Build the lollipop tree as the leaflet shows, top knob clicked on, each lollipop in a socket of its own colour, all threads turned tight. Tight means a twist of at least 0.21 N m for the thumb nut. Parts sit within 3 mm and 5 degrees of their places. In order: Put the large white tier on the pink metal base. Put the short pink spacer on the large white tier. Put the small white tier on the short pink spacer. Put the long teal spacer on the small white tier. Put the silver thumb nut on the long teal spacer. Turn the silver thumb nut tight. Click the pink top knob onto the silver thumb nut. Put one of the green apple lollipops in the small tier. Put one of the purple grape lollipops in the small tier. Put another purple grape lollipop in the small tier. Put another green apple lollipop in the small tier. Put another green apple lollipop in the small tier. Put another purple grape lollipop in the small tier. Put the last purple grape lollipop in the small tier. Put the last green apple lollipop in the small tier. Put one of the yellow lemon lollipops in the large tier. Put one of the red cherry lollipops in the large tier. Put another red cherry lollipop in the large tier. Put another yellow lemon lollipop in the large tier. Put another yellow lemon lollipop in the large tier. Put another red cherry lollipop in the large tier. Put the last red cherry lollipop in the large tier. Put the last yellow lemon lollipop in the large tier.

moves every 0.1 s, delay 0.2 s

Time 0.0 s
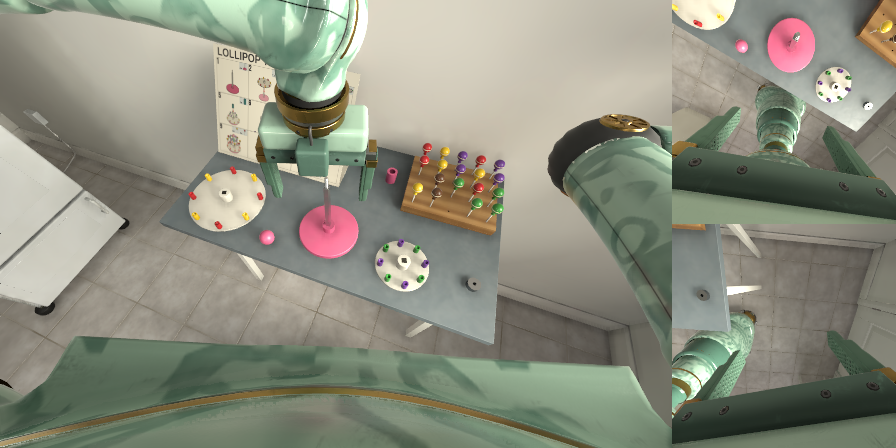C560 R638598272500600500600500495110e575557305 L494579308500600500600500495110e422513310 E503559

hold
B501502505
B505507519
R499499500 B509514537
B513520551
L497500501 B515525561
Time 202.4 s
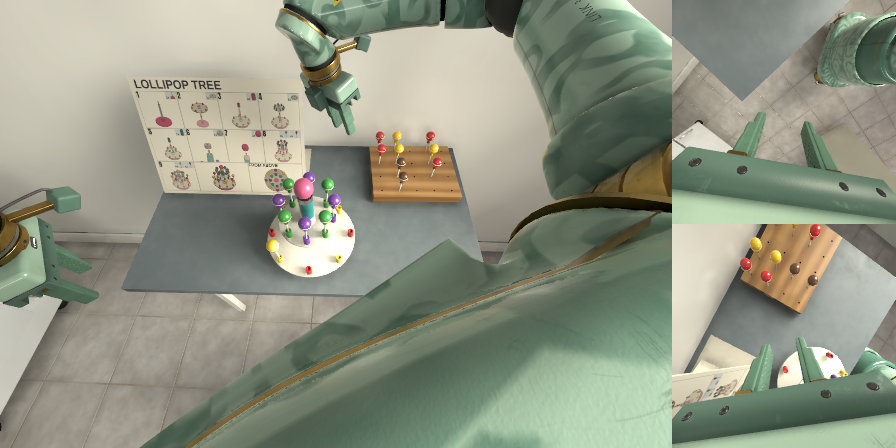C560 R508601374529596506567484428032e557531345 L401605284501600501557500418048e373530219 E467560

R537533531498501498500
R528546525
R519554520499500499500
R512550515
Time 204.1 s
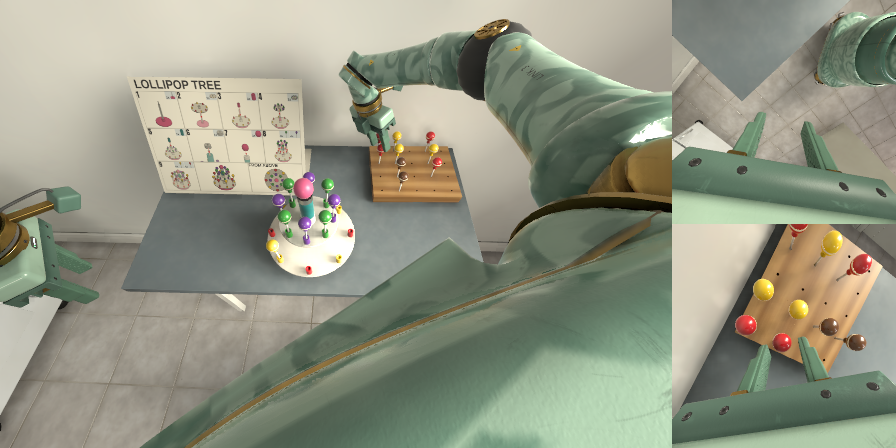C560 R530638393532595500565478427038e553553343 L401605284501600501557500418048e373530219 E467560

hold
hold
hold
R501499500500500500462
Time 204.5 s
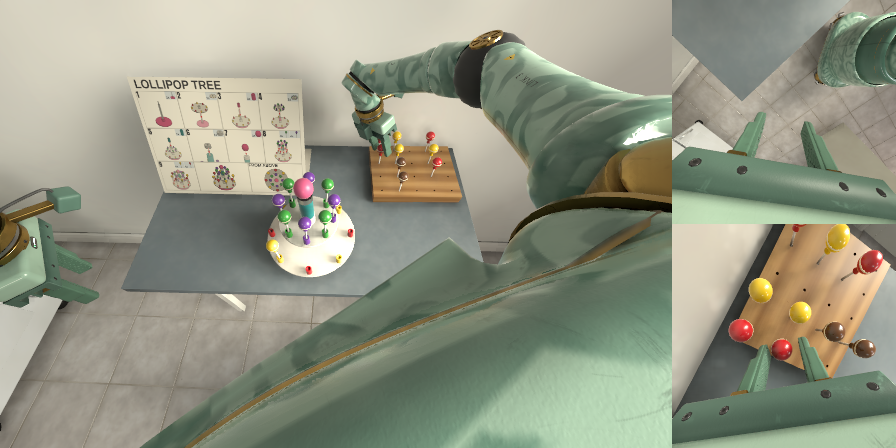C560 R530640393532595501565478427038e553554343 L401605284501600501557500418048e373530219 E467560

hold
hold
hold
hold
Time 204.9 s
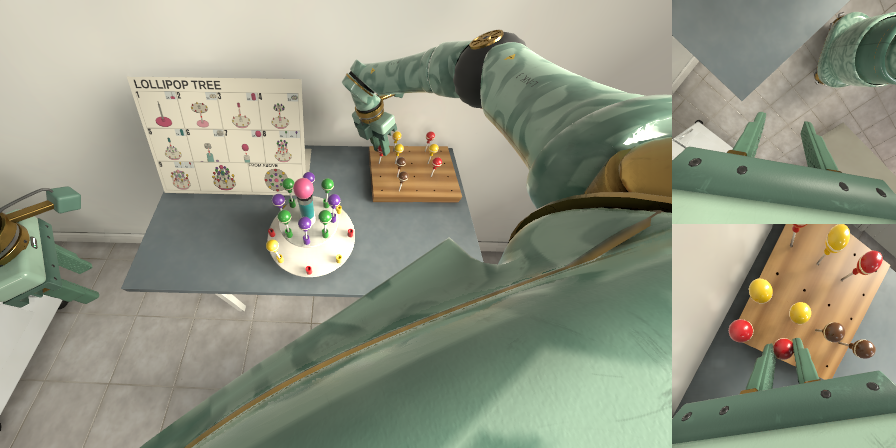C560 R531640393532595501565478427024e553554343 L401605284501600501557500418048e373530219 E467560

hold
R500498500
R500492500
R500483500
R500470500
R497461497
R481464484e508480502
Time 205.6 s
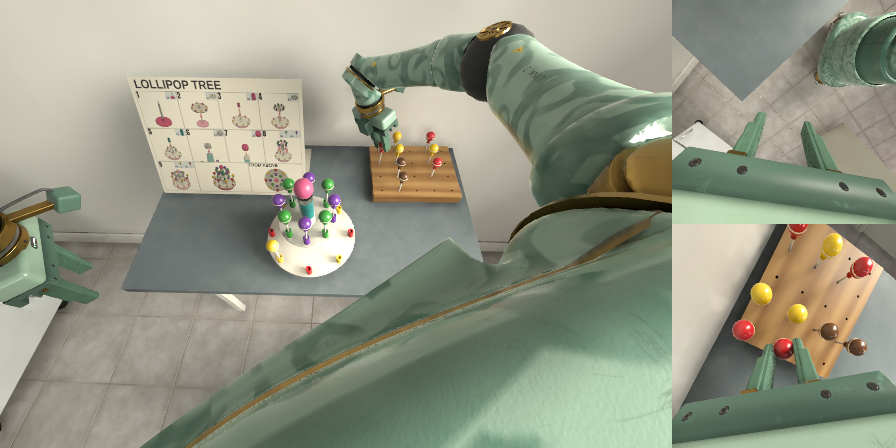C560 R530633394532595501565479427024e556550344 L401605284501600501557500418048e373530219 E467560

R465474470
R455485465
R452495467
R450499468
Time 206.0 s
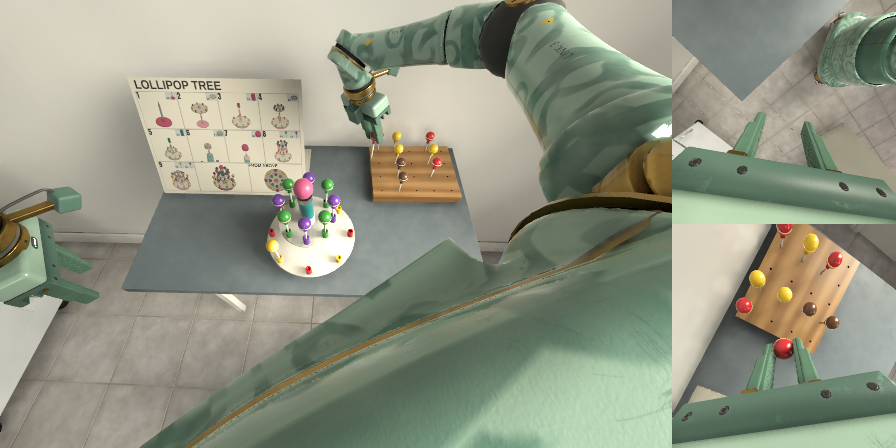C560 R518622384532595501565479427024e556543345 L401605284501600501557500418048e373530219 E467560

R451500469500500500500
R452500469
R452500469500500500500
R450500468
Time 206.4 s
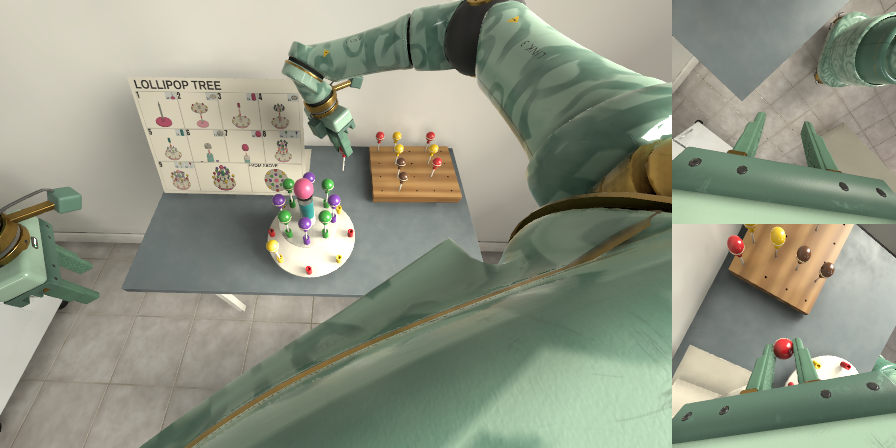C560 R498621370533595501565478427024e543544345 L401605284501600501557500418048e373530219 E467560

R451499469
R452499469
R452500468
R455501466e461509483
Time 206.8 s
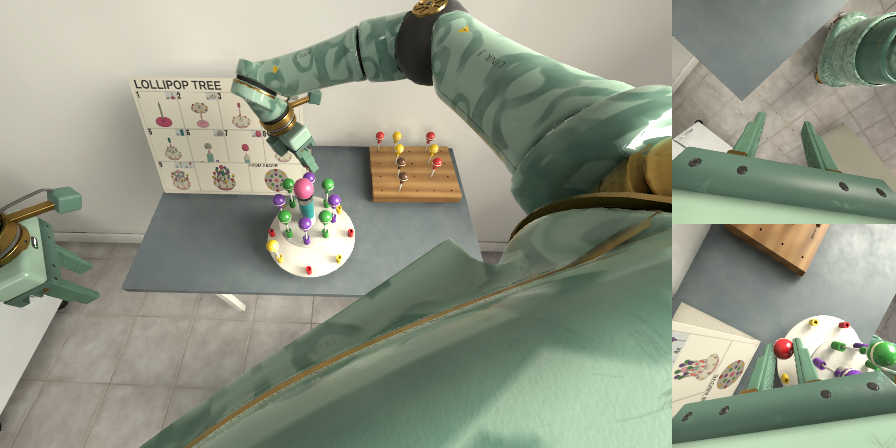C560 R477621357533594500565478427024e526545341 L401605284501600501557500418048e373530219 E467560

R459501462e465509483
R468503455e474508485
R479505452501500500500
R491505460
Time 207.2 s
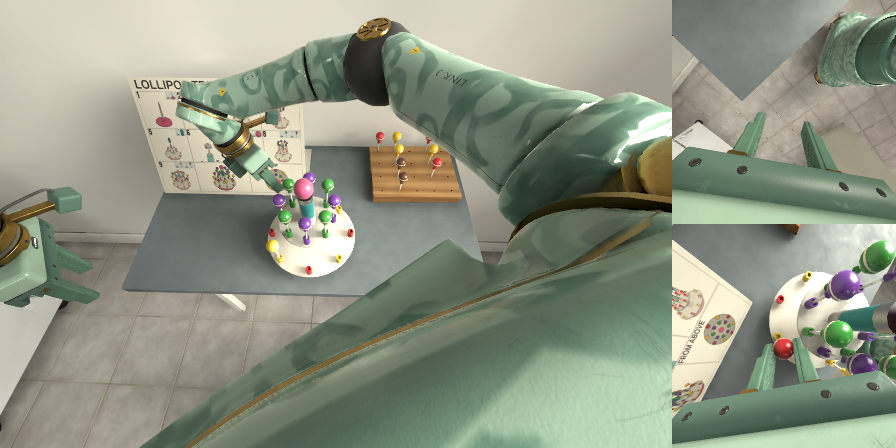C560 R461622341533594500565477427024e511549334 L401605284501600500557500418048e374530219 E467560

R498504472
R501502486
hold
hold
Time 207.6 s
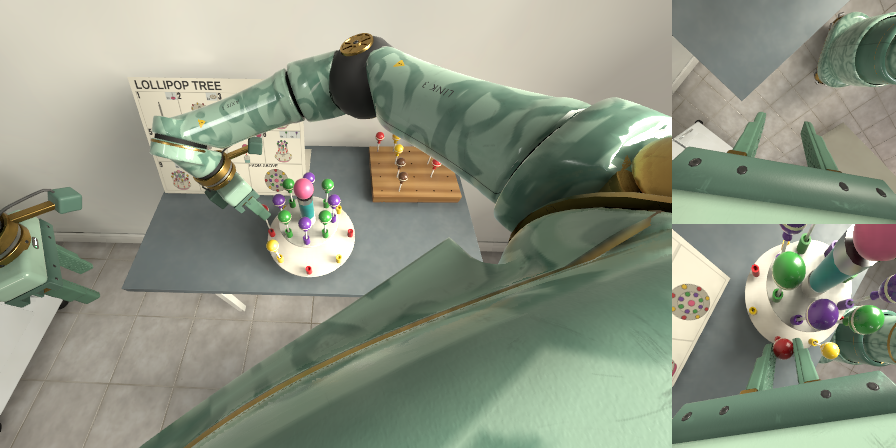C560 R458624328533594501565478427024e509551332 L401605284501600501557500418048e373530219 E467560

hold
hold
hold
R501500500
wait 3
R500500500
R500501500500500499500
R501503500
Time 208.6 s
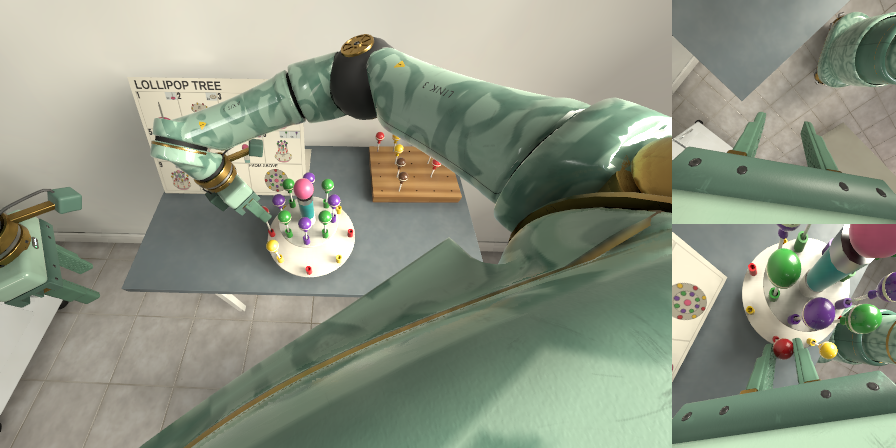C560 R458624328533594501565478427024e509551332 L401605284501600501557500418048e373530219 E467560

R501504500
R501505500
R500505500
R500505500
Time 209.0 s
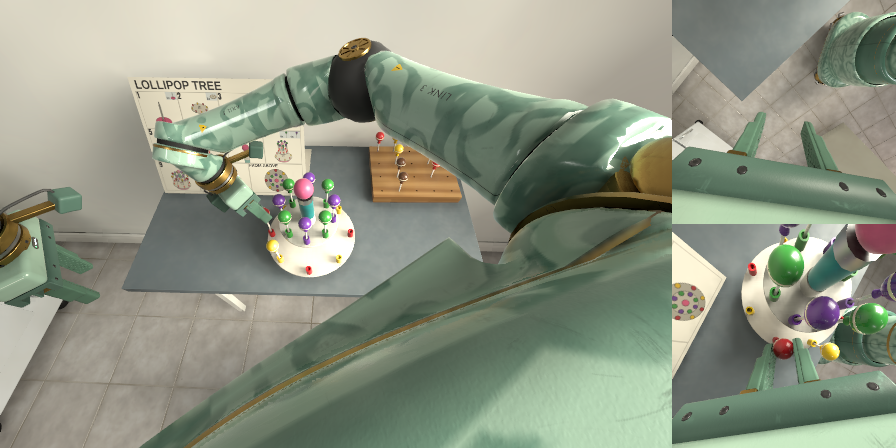C560 R459626328534594501565477427024e508552332 L401605284501600501557500418048e373530219 E467560

R501505500
R502506500500500501500
R502506501499500502500
R502505501
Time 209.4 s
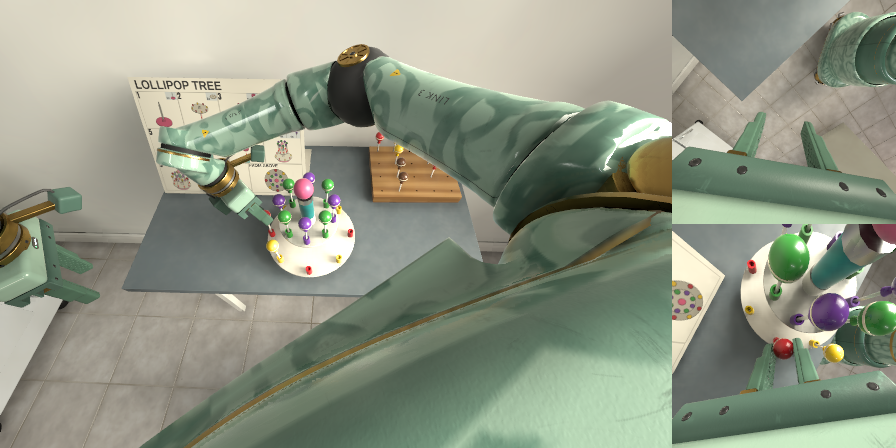C560 R459629328534594501565478427024e509553331 L401605284501600501557500418048e373530219 E467560

R501504500
hold
hold
R501500500
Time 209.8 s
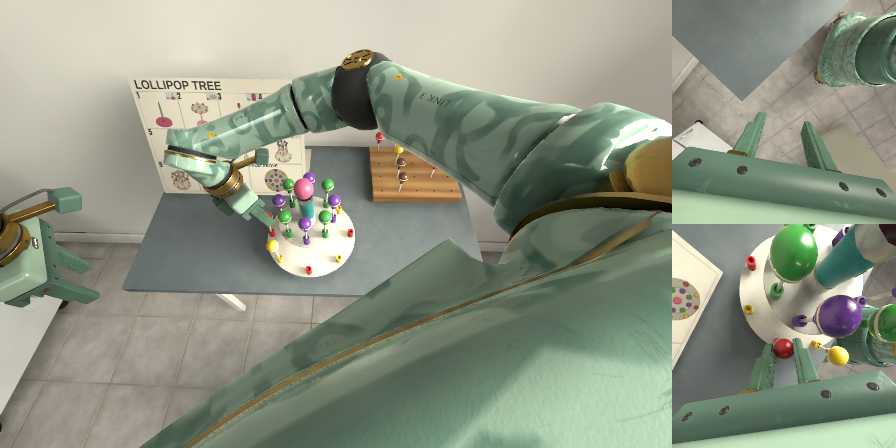C560 R459631329532595500565478427024e509555332 L401605284501600501557500418048e373530219 E467560

hold
R501500500500500500510
R501500500500500500508
hold
R499497499
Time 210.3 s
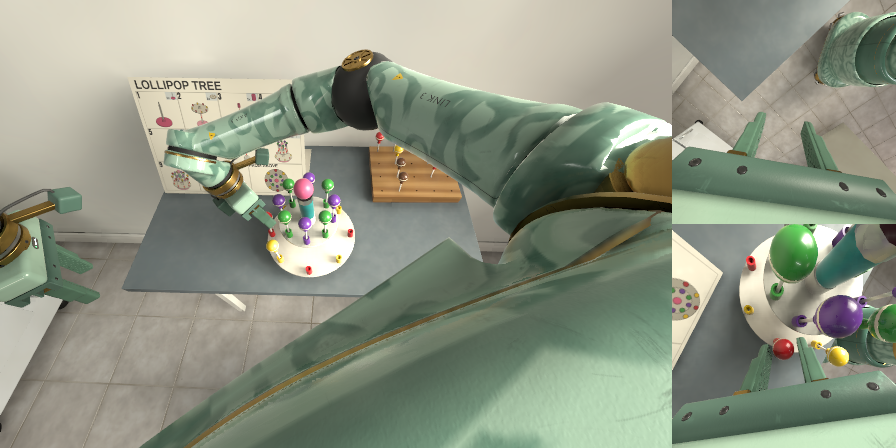C560 R459631329532595500565478427032e510555332 L401605284501600501557500418048e373530219 E467560

R498493500
R496484505
R496477511501500500500
R505483526503499501500
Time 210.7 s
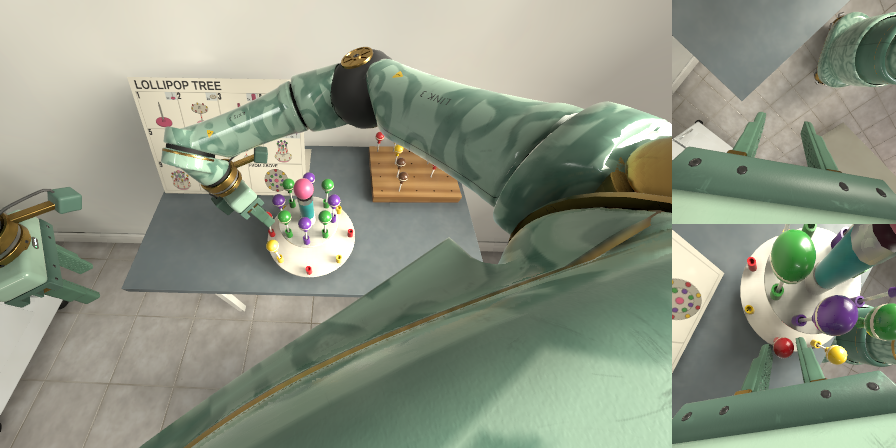C560 R458627330532595500565478427032e509553332 L401605284501600501557500418048e373530219 E467560

R516495543505499501500
R524502552506499501500
R527504553506498501500
R532504548506498501500e528501513
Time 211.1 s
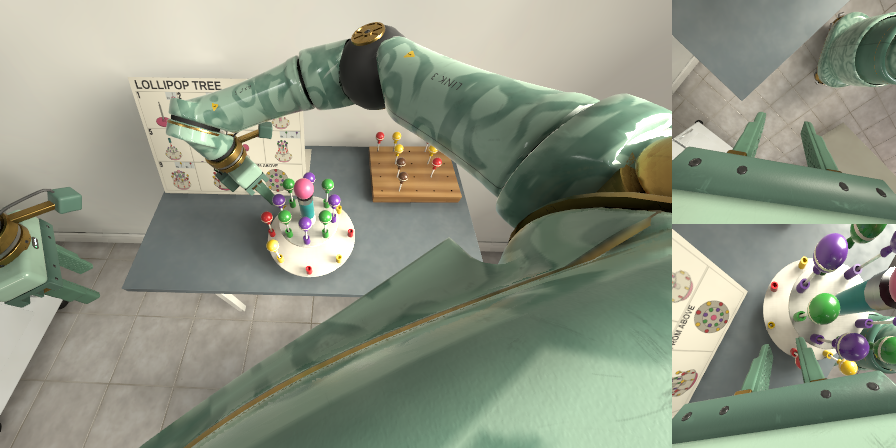C560 R463624345531595506566483427032e514548336 L401605284501600501557500418048e373530219 E467560

R537503543506498501500e534501514
R544503538506498501500
R548502534506498501500
R550501529506499501500
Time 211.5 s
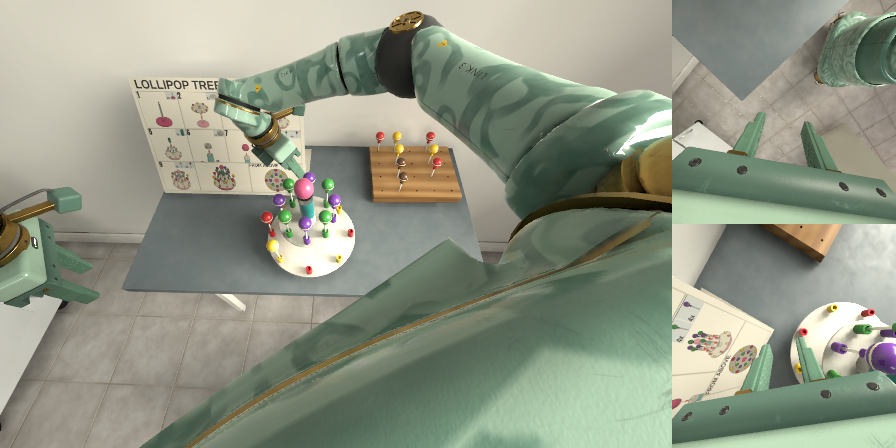C560 R478625364529595515569490428032e529548342 L401605284501600501557500418048e373530219 E467560

R550501527506499501500
R549502529506498501500
R549504531506498500500
R548505534505498500500
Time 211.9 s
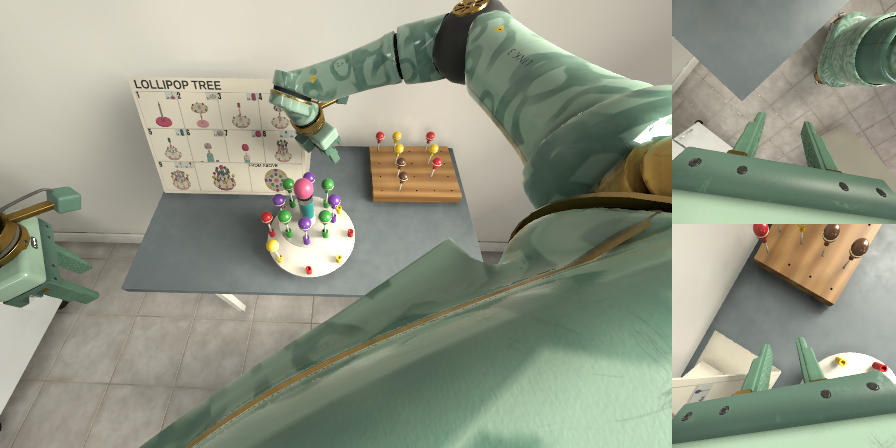C560 R499626377526593524570498429032e548546345 L401605284501600501557500418048e373530219 E467560

R545506536505498501500
R543507538506498501500
R540508539506498501500
R532506532505498500500
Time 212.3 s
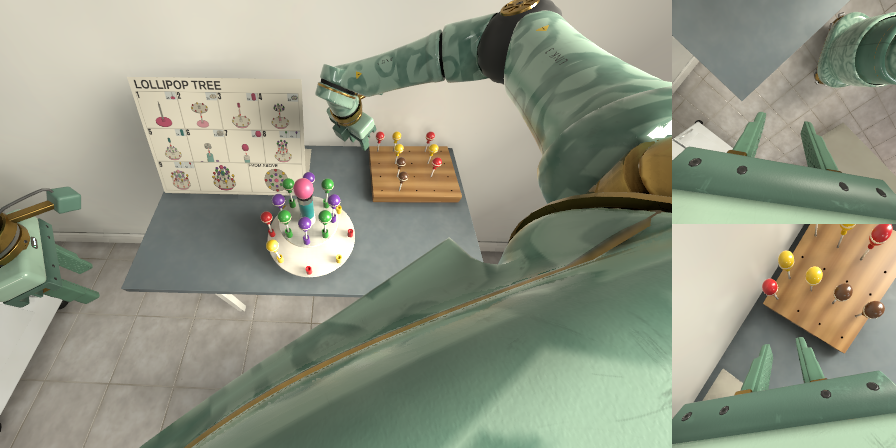C560 R518629393525591532572505431032e561546344 L401605284501600501557500418048e373530219 E467560

R522504522504499500500
R511501511
R504500504
hold
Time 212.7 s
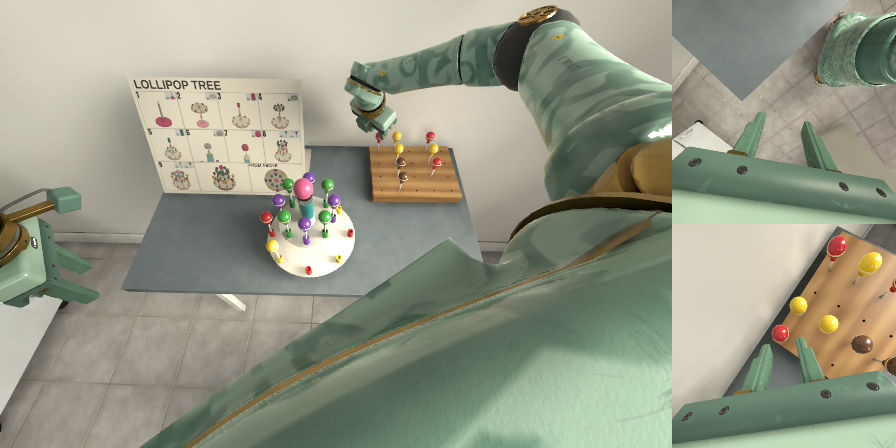C560 R528631403524590537573509432032e565548343 L401605284501600501557500418048e373530219 E467560

hold
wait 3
R499499499
hold
hold
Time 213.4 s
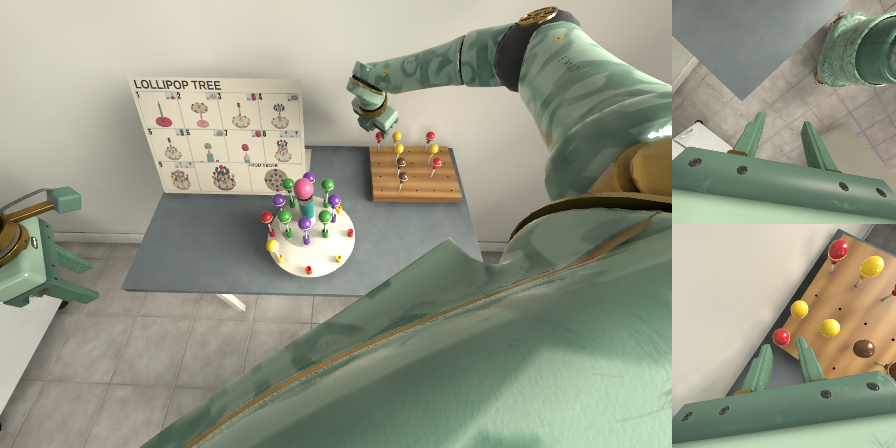C560 R528631403524590537573509432032e565548343 L401605284501600501557500418048e373530219 E467560

hold
R502504501500500500506
R503509503
R504515506
R505518508
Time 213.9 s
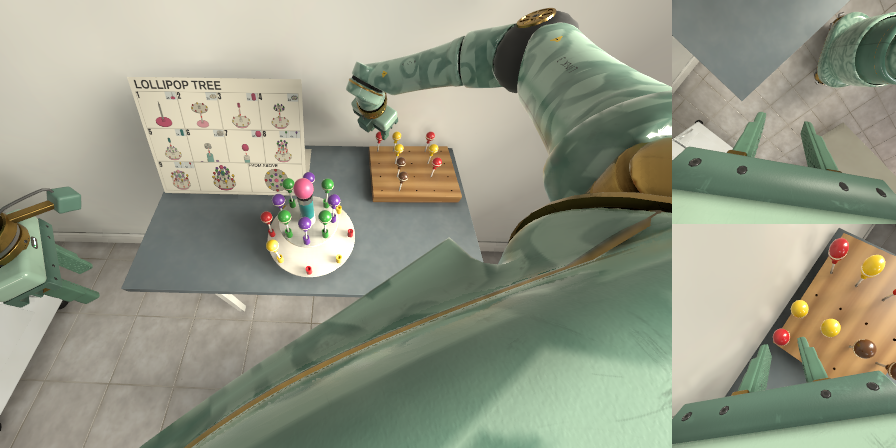C560 R528633404524590537573509432038e564549343 L401605284501600501557500418048e373530219 E467560

R505516507
R504511505501499501500
R502505502
hold
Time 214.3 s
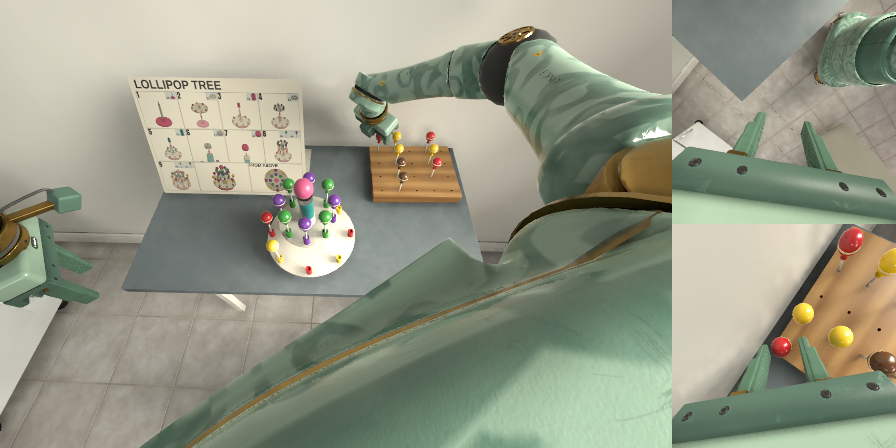C560 R530640407523590538573509433038e562554342 L401605284501600501557500418048e373530219 E467560

R500499500
hold
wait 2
R500499499500500500462
hold
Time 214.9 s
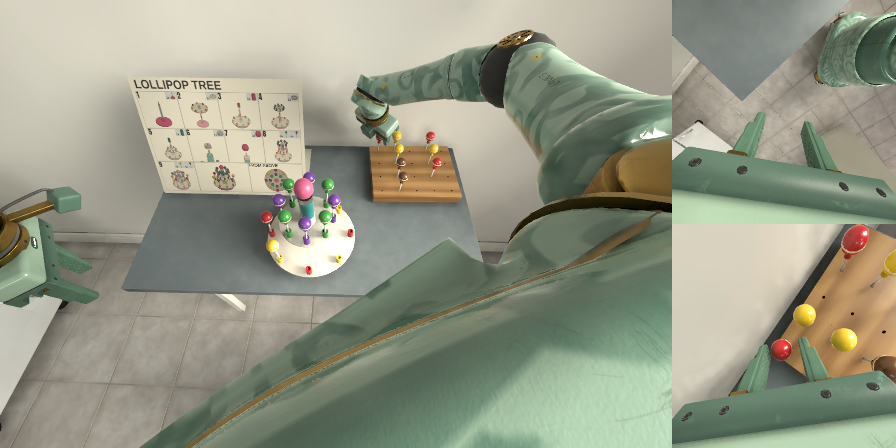C560 R530640407523590538573510433038e562554342 L401605284501600501557500418048e373530219 E467560

R500500500
hold
hold
hold
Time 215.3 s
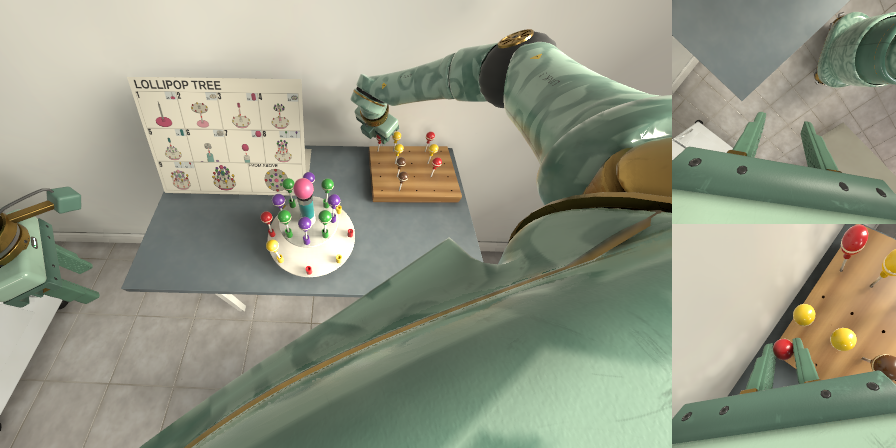C560 R530640407523590538573510433024e562554342 L401605284501600501557500418048e373530219 E467560

R500495500
R500488500
R500475500
R500461499
R497453491
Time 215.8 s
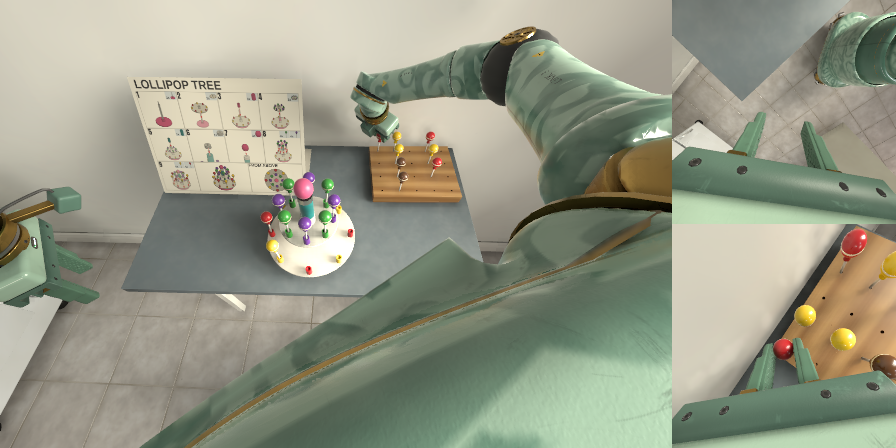C560 R530637407523590538574510433024e564551343 L401605284501600501557500418048e373530219 E467560

R491452476
R487459461
R485469451
R486482445
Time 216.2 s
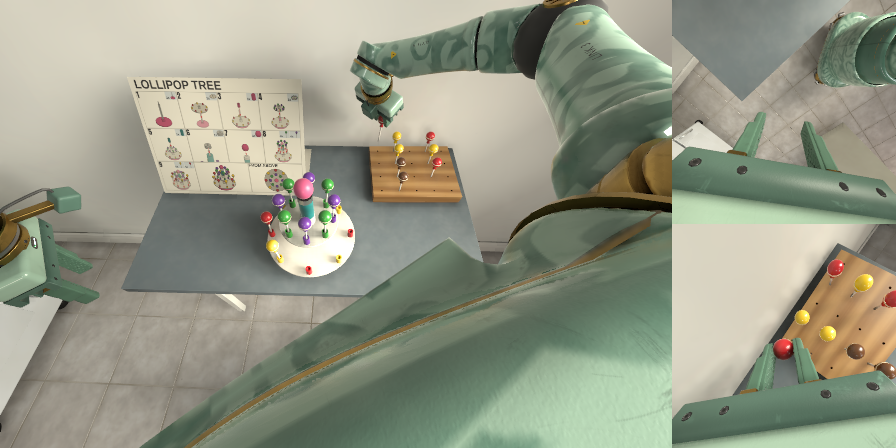C560 R527618401522589539574511434024e572540342 L401605284501600501557500418048e373530219 E467560

R487493442
R489499441499501499500
R489500440
R488500439499500499500
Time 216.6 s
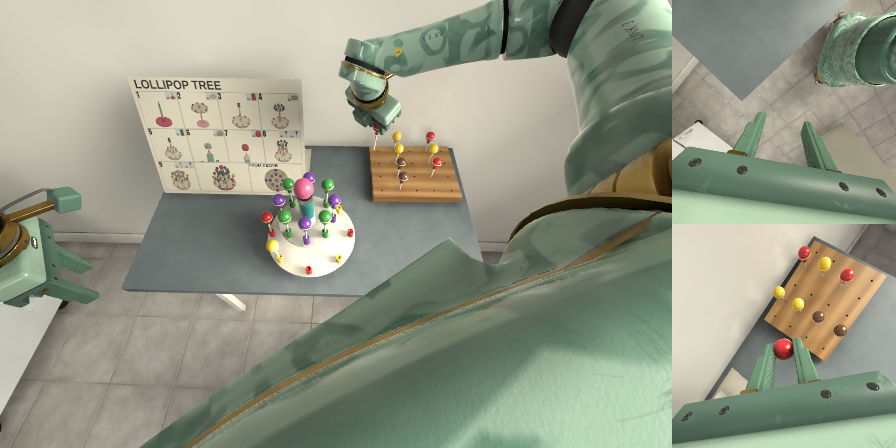C560 R522611377523589539574510433024e575536341 L401605284501600501557500418048e373530219 E467560

R488500438
R488500439
R488501440e473508506
R488501439e464504507
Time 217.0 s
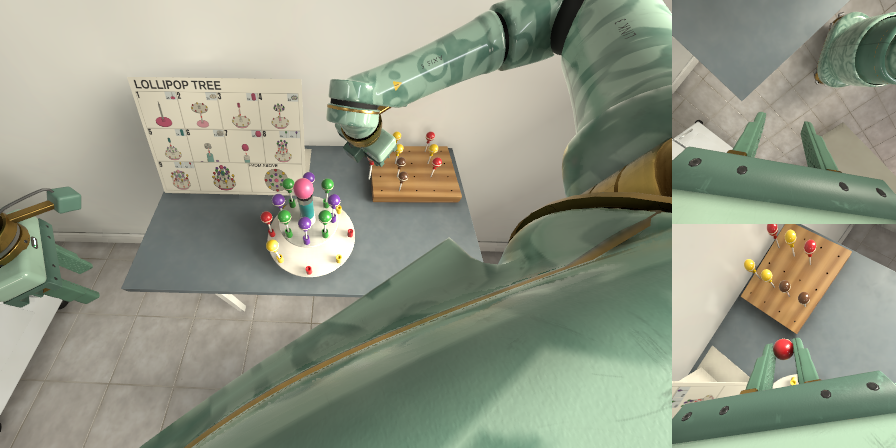C560 R517611352523589538574509433024e570536343 L401605284501600501557500418048e373530219 E467560

R488500439e454502506
R486500439e443500504
R484502441499501499500e437505500
R476507446e430508494
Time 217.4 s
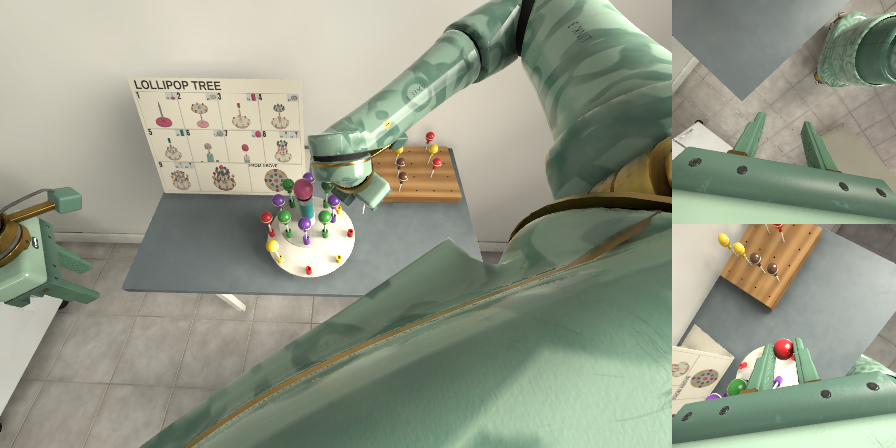C560 R513611327524589538574509433024e552537346 L401605284501600501557500418048e373530219 E467560

R465514456e431514487
R456520471e439512483
R450523485
R454523493
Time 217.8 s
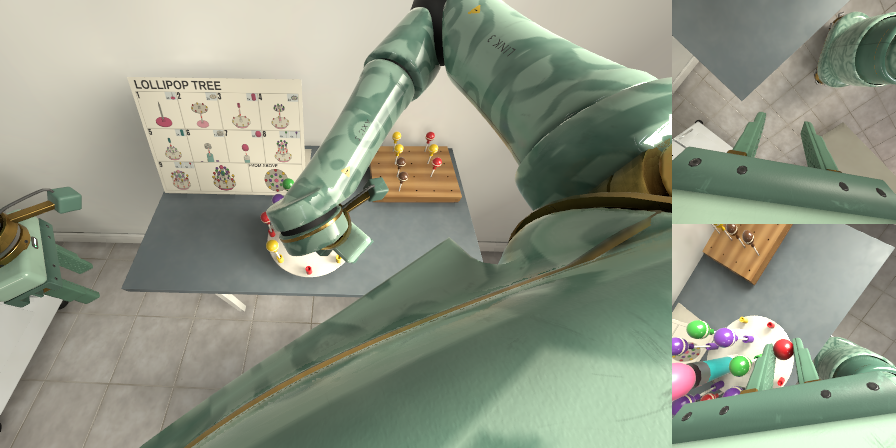C560 R501615307526589537573507433024e523541341 L401605284501600501557500418048e373530220 E467560

R466517497
R480510499
R491504499
hold
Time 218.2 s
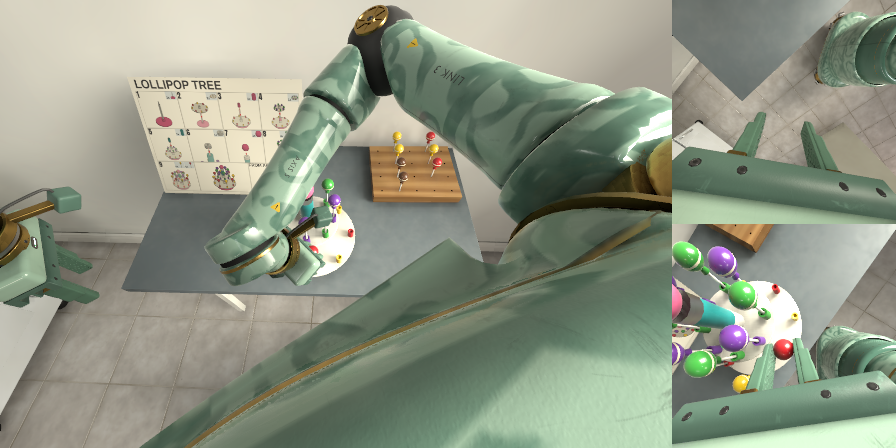C560 R485623304526589536573506432024e512546335 L401605284501600501557500418048e373530219 E467560

hold
hold
R500501500
R500502500
R500504500500500501500
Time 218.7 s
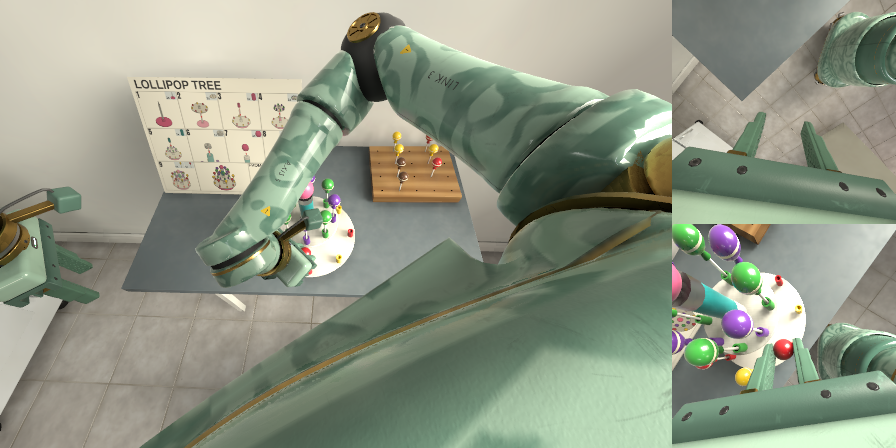C560 R483624304525590536573507432024e512546335 L401605284501600501557500418048e373530219 E467560

R501505500
R501505500
R500505500
R500506499
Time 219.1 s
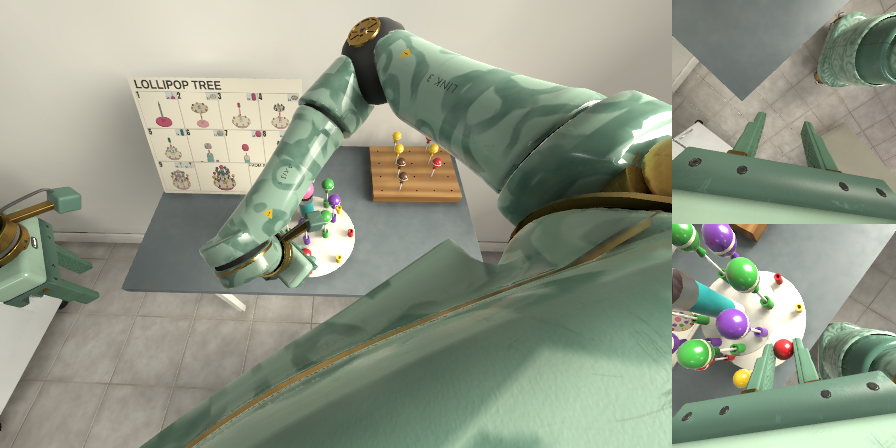C560 R484626304525590536573507432024e512547335 L401605284501600501557500418048e373530219 E467560

R500505498
R500505498501500499500
R499505498
R500505498501500499500
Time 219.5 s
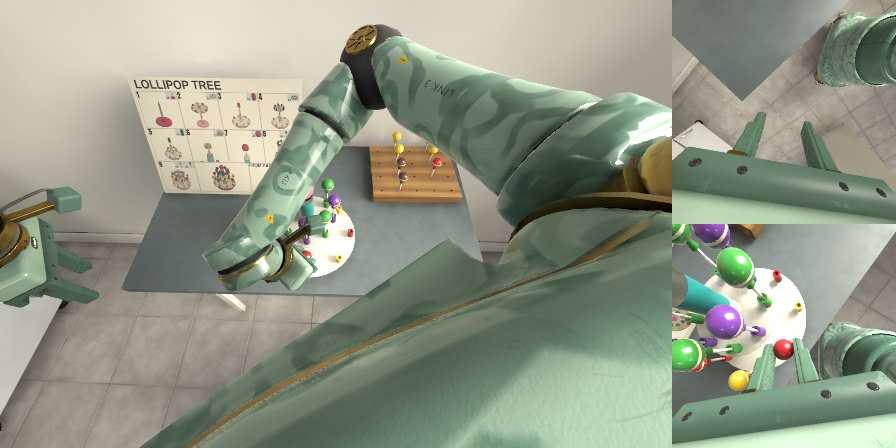C560 R483629304525590537573507432024e511549334 L401605284501600501557500418048e373530219 E467560

R500504499
R500503499
hold
hold
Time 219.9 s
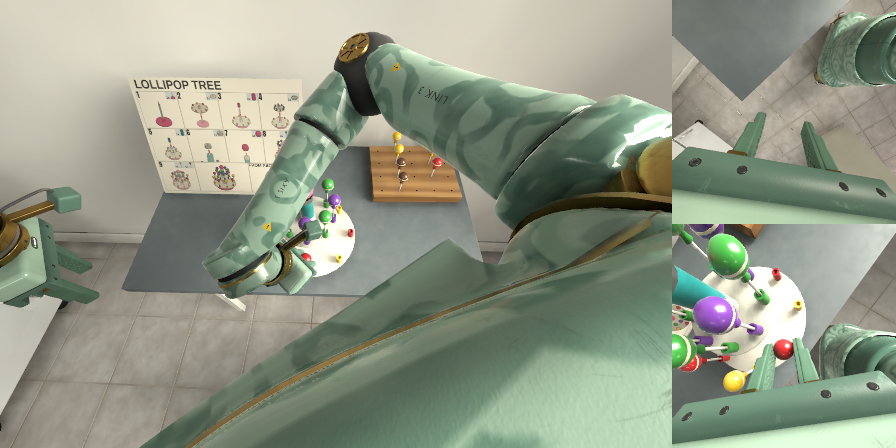C560 R483630304526589538573507432024e510550333 L401605284501600501557500418048e373530219 E467560

R500500500
hold
hold
hold
hold
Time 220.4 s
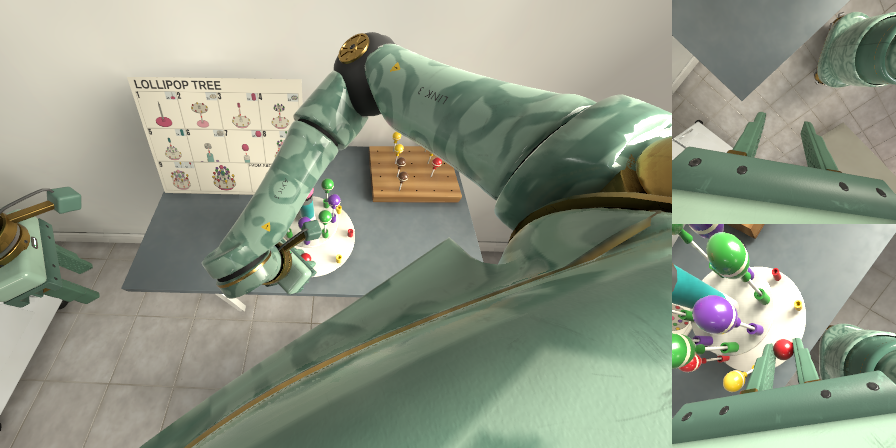C560 R483630304526589538573507432024e510550333 L401605284501600501557500418048e373530219 E467560

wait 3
R500500500500500500510
R500500500500500500508
hold
hold
R501499499
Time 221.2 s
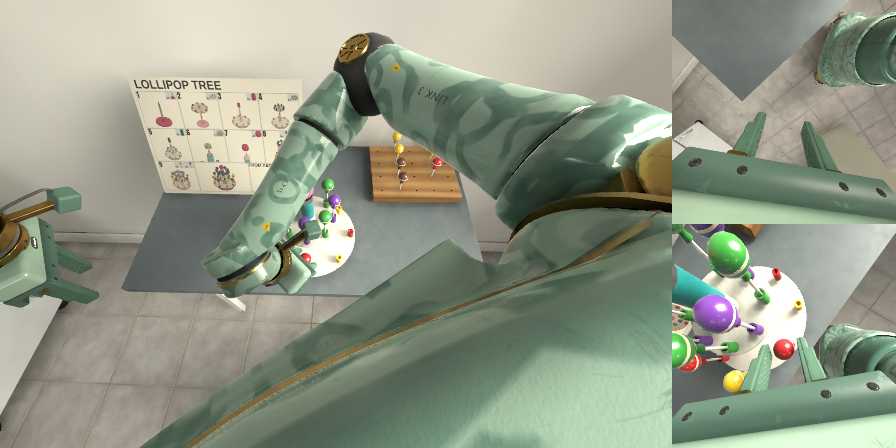C560 R483630304526589538573507432032e510550333 L401605284501600501557500418048e373530219 E467560

R500496498
R499491495
R501481491
R508473488
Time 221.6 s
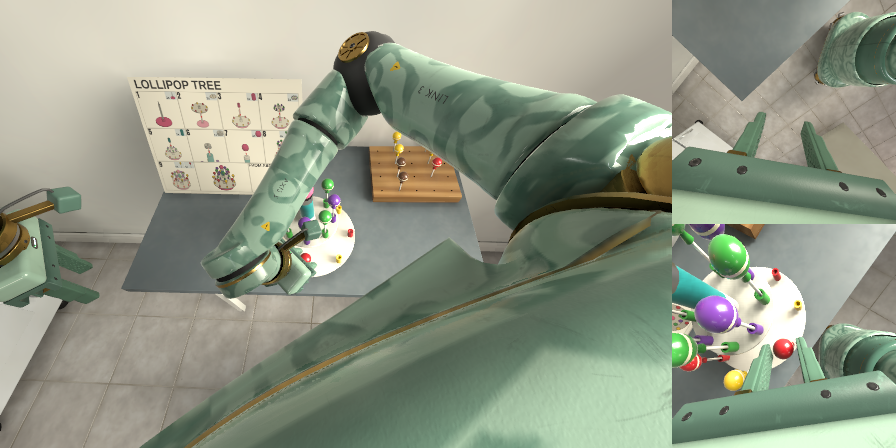C560 R483629303526589538573507432032e509549333 L401605284501600501557500418048e373530219 E467560

R528474489499501500500
R546481495497501500500
R554485506496501500500
R552488519496502500500e557489523
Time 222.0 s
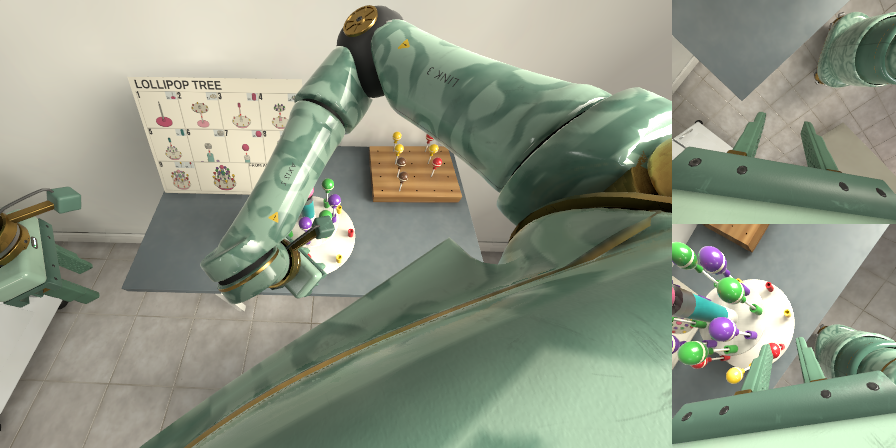C560 R494619299526590536573506432032e515543337 L401605284501600501557500418048e374530219 E467560

R541492534495502499500e569486521
R531497547495502499500
R525499553495502500500
R522500554494502500500
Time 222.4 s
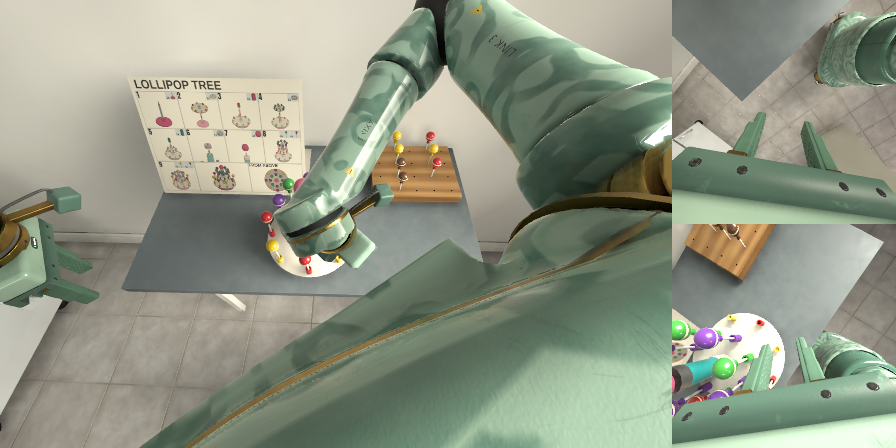C560 R510616312526592529572502430032e541537345 L401605284501600501557500418048e373530219 E467560

R520500554494502500500
R519500554495501500500
R519500554495501500500
R520500553495501500500
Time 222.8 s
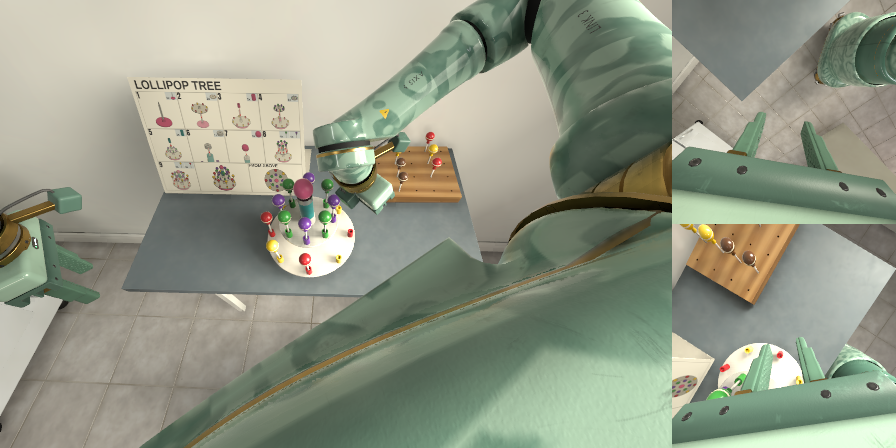C560 R518616335526594521570496429032e566532344 L401605284501600501557500418048e373530219 E467560

R520500554495502500500
R519499555495502500500
R518499554495501501500
R518501553496501501500
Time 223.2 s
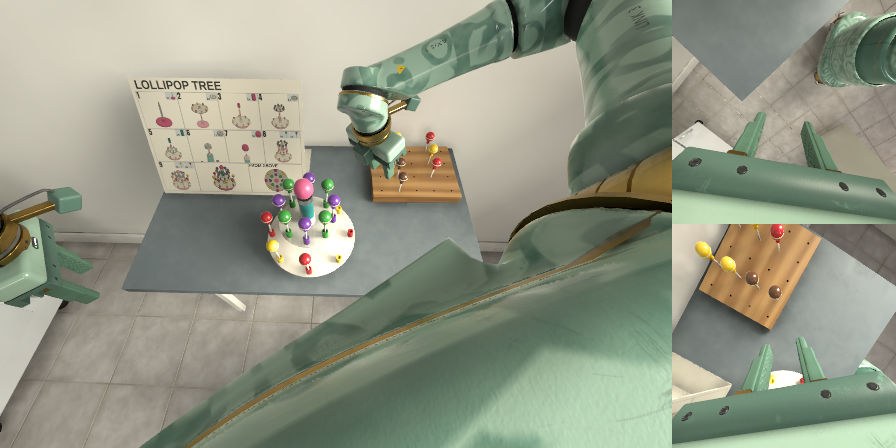C560 R526616359526596512569491428032e576531341 L401605284501600501557500418048e373530219 E467560

R519507552496501500500
R520514549495500500500
R520524544496500500500
R519531537497501500500
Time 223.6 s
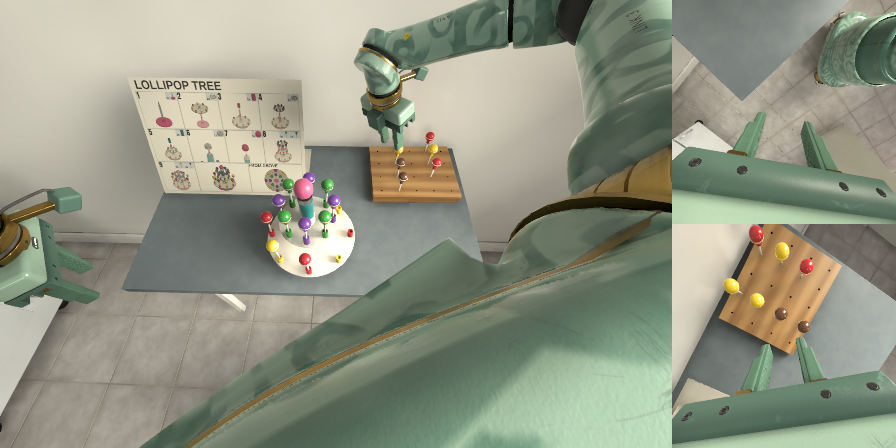C560 R534619381525597505568486428032e574534342 L401605284501600501557500418048e373530219 E467560

R514528525498500500500
R508520515
R503510506
hold
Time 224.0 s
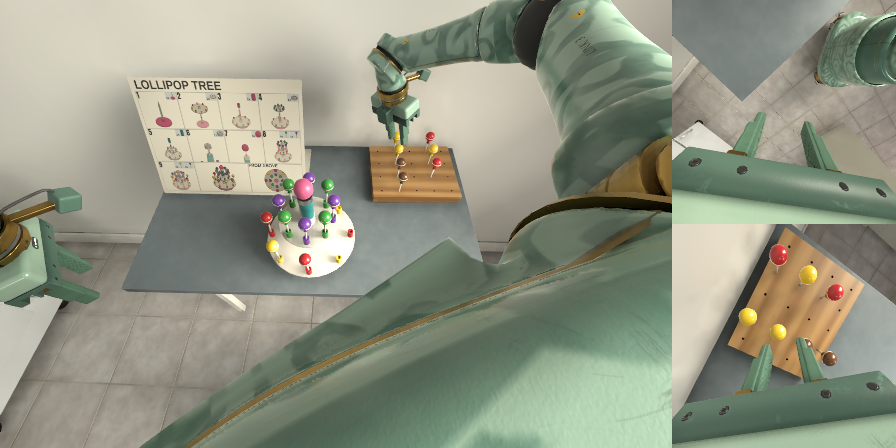C560 R540630393525597500568483428032e566542343 L401605284501600501557500418048e373530219 E467560

hold
hold
R501504500500500500506
R503509500
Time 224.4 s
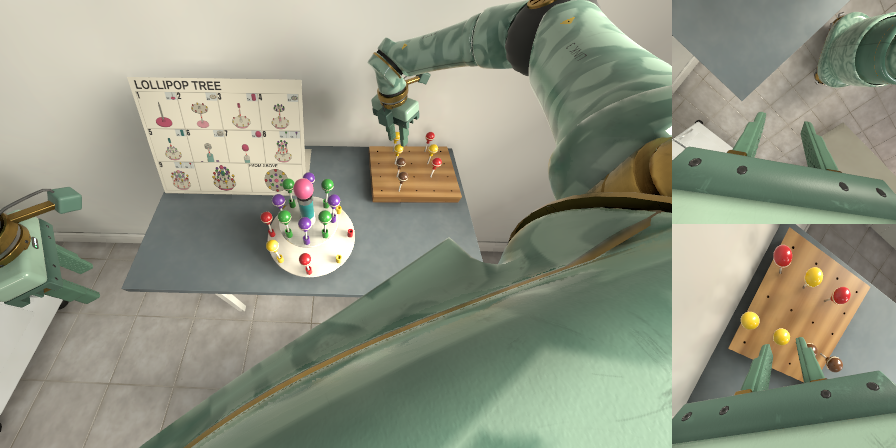C560 R540631393525597501568483428032e566543343 L401605284501600501557500418048e373530219 E467560

R504516500
R506520499
R506518500
R504512500
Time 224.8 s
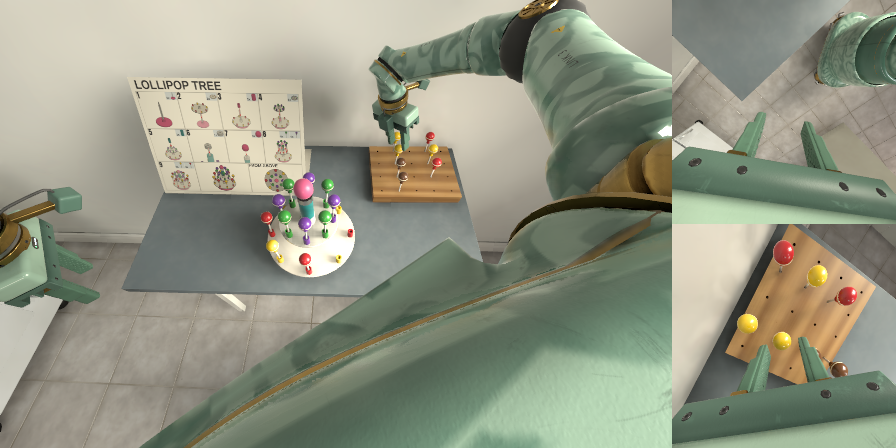C560 R542637394525597501568483428038e565547343 L401605284501600501557500418048e373530219 E467560

R501506500
hold
hold
hold
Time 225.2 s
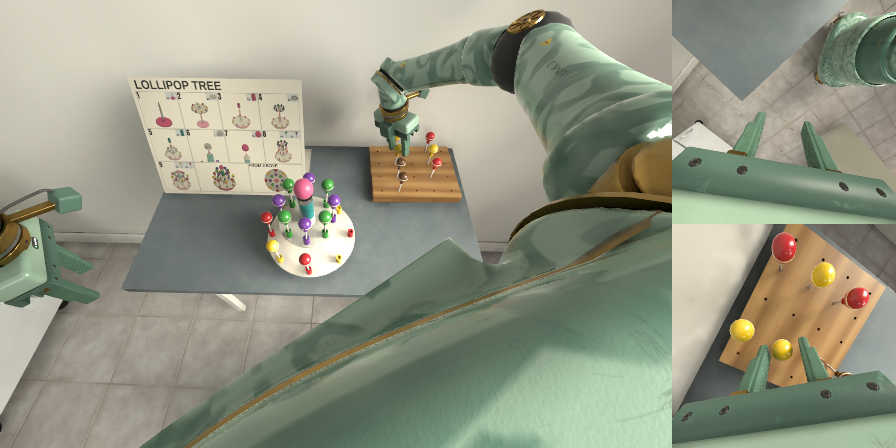C560 R543641394525597501568483428038e564549343 L401605284501600501557500418048e373530219 E467560

R501499499500501500462
hold
hold
hold
hold
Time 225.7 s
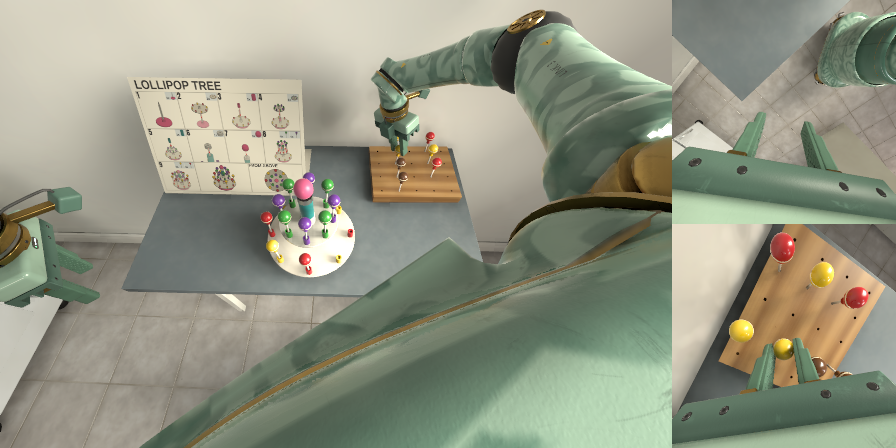C560 R543641394525597501567483428024e564549343 L401605284501600501557500418048e373530219 E467560

hold
R500496500
R499488500
R500477500
R500465500
R488464492500503500500
R466474478500509500500
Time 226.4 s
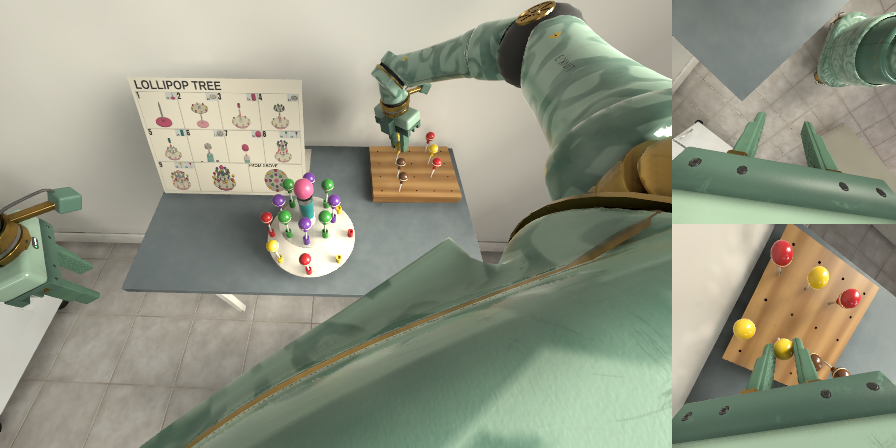C560 R543634394525597501567483428024e568543343 L401605284501600501557500418048e373530219 E467560

R452484470500514499500
R448489469500515499500
R450493470500514500500
R451495470500514500500
